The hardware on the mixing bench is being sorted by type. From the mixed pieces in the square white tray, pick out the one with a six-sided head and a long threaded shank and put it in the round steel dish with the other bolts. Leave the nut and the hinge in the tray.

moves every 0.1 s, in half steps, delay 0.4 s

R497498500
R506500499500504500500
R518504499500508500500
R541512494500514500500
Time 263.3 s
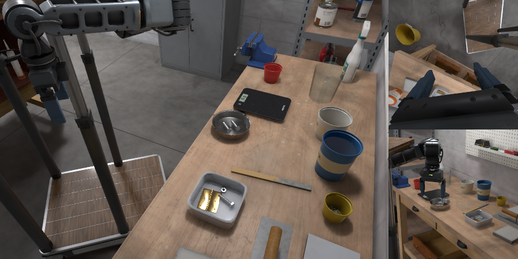C542 R411610394499600500476500597094e483566447

R564522488502520501500
R582528484502522501500
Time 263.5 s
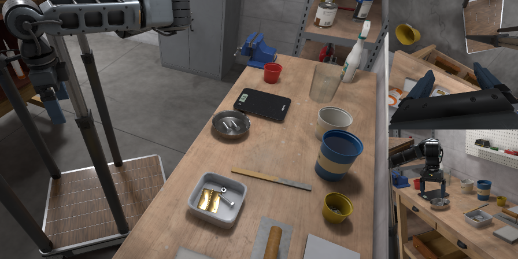C542 R411610393499600500476500597094e483566447

R592532485502522501500
R596532483500522500500
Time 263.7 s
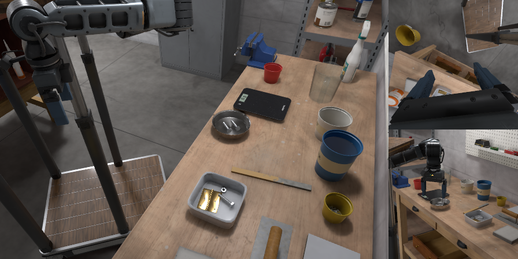C542 R413610393499600500478500598094e484567447

R598532481500522500491
R598532481502522501500
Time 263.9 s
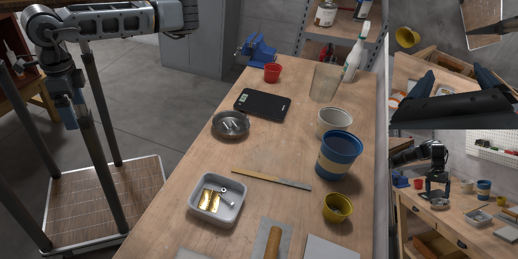C542 R422614391499600501487499599094e488569449

R598532481502522501479
R596532483500522500500
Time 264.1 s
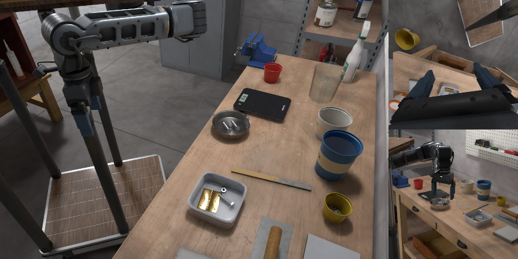C542 R433618389498600501496499600094e494573452

R596532483500522500468
R596534483500522500500
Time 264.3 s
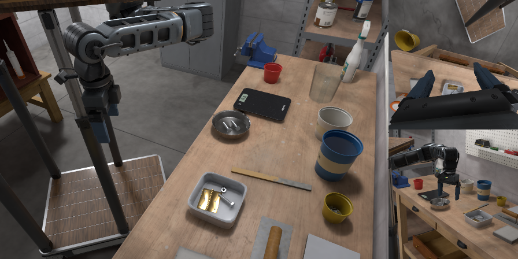C542 R444621387498600502504499600094e499577455

R596534483502524501471
R596534483500524500500
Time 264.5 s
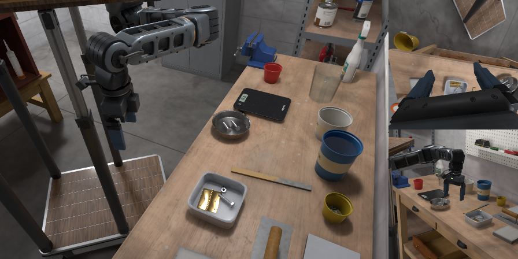C542 R454625385497600502512498599092e503580458

R596536483499522502477
R593540483499522502500
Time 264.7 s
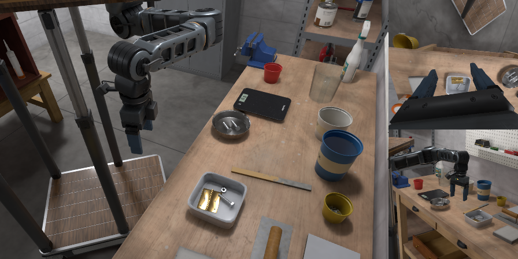C542 R465629383497600503520498598074e506583460

R593542483502522501485
R591546483500522500500
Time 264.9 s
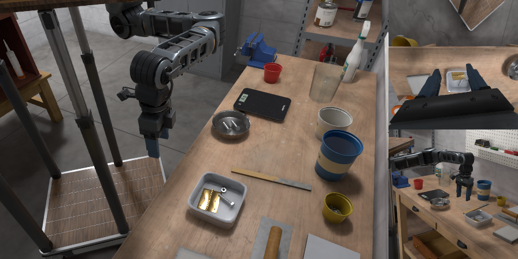C542 R476633381496600504529498596056e509586462

R588550484499524502500
R585556484499524502500
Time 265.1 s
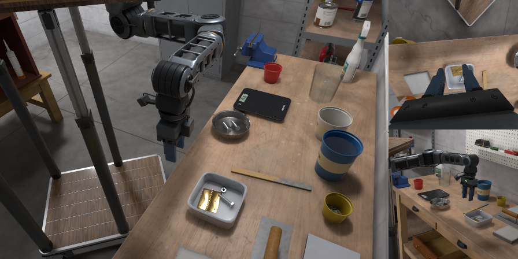C542 R486638379496600503537498593039e510589463

R579562485500522500500
R567568487500522500500
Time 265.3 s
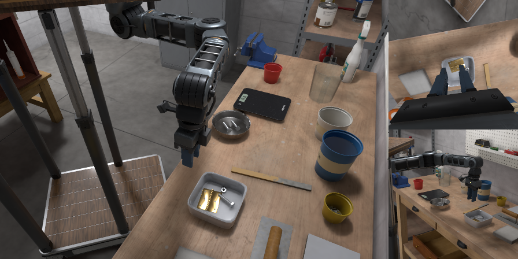C542 R497643377495600505544498590028e511592463

R552570490499522502500
R532562495499520502500
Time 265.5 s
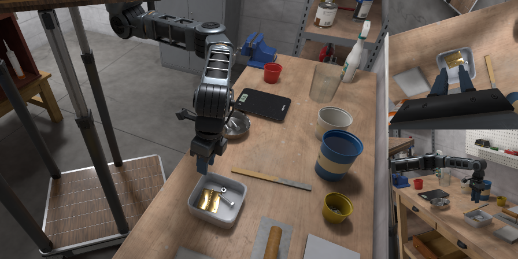C542 R506649375494600505552499585028e510595463

R513546497500516500500
R501524498498510499500
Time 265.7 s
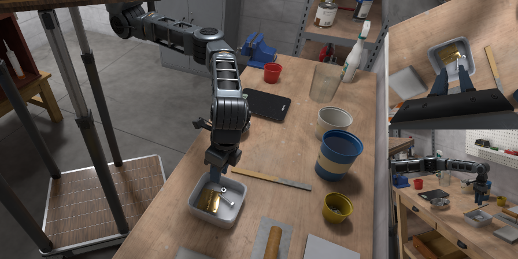C542 R515656373494600505559499581028e509599460

hold
hold
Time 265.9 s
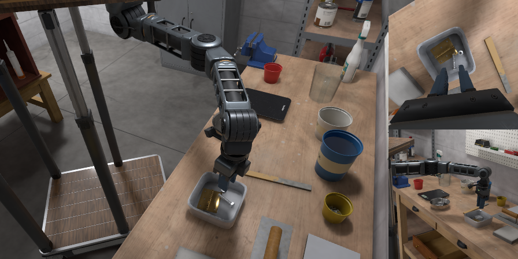C542 R520664372493600506565500576028e507603458

hold
hold
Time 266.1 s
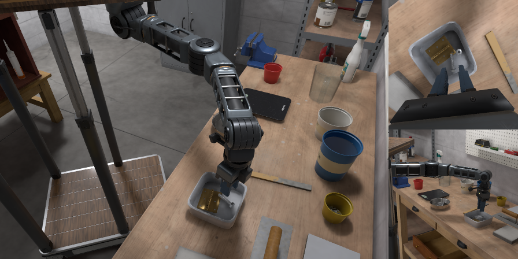C542 R521669372494600506569500572028e505606457

hold
R496492502
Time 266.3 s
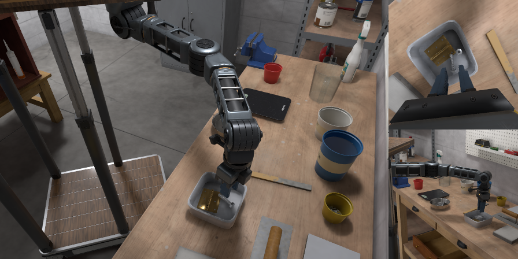C542 R521669372494600505570500572028e505607457

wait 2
R497496503
hold
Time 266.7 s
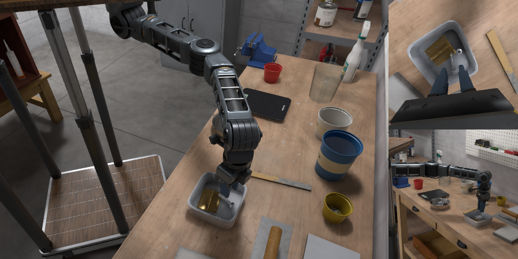C542 R521669372494600505570500572028e506607457

R499496502500502500494
R497504500500506500500
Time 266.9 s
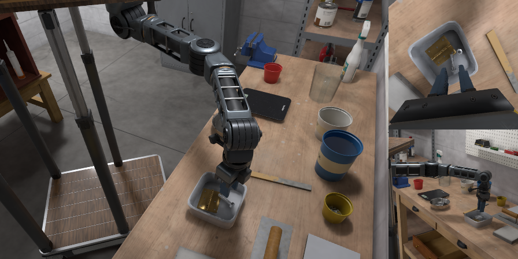C542 R521669372494600505570500572028e506606457

R494518501500510500500
R494538501501510498500
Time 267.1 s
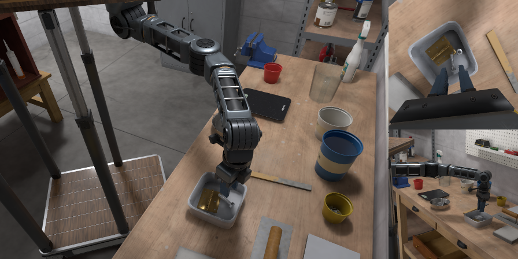C542 R521669372494600505570500572028e506606457

R494552501501510498500
R494550501500506500500
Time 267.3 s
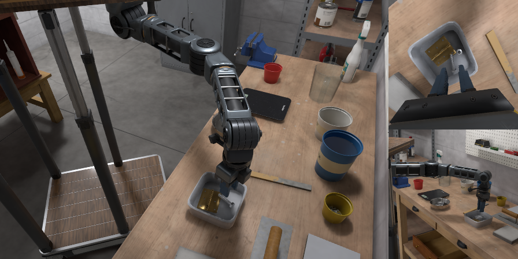C542 R521669372494600505570500571028e506606457

R496536502500502500478
R499520502
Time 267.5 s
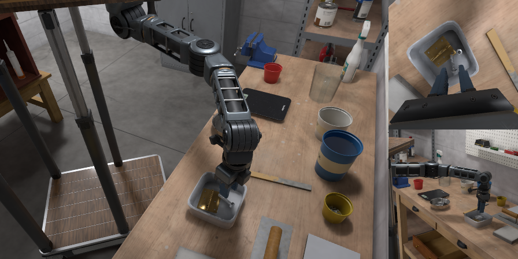C542 R521671372494600506572500569027e505607457

R499508502
R499504502
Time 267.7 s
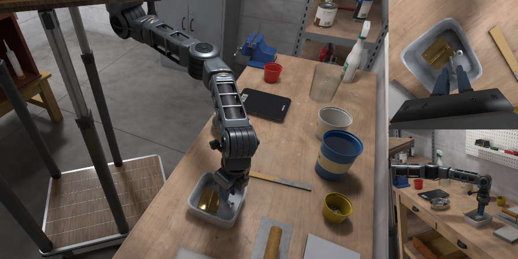C542 R521675372495600507574500567022e504610456

hold
hold
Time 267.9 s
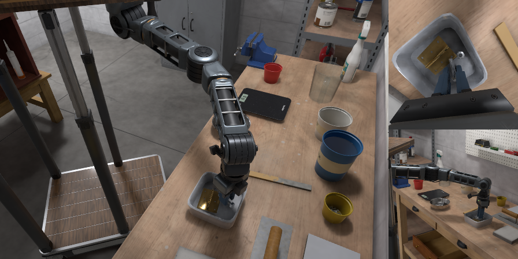C542 R520681372494600507575500566013e504613456

R499484502
R497462503500502500500
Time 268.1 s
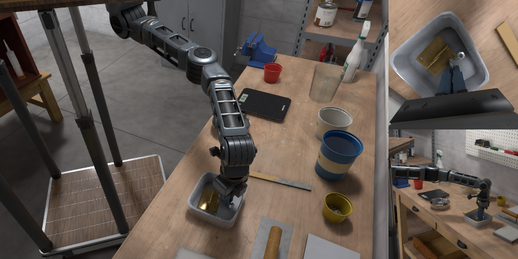C542 R520682372495600507576500565008e503613455

R497430503
R500410510500504500500
R500408538499506502500
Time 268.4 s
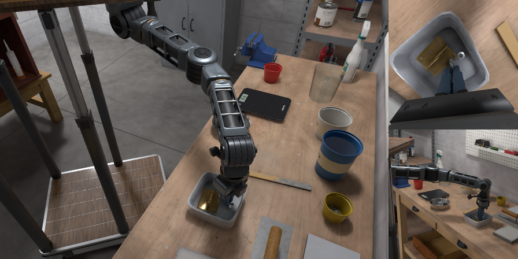C542 R520682372495600507576500565008e503613455

R500424570497508503500
R502450597497508503500e579488605
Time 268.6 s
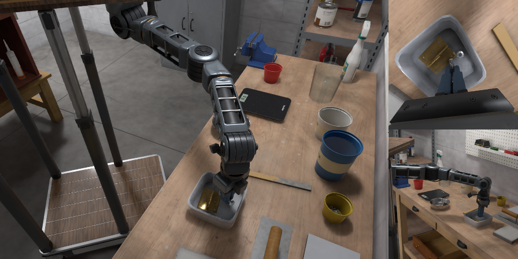C542 R520679372495600507576500565008e504611456

R500470608497508503500
R501488614496510505500
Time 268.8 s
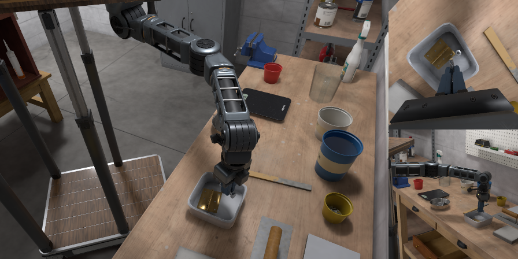C542 R520668373495600507577500563008e506607457

R499494615496510505500
R499500615499510504500
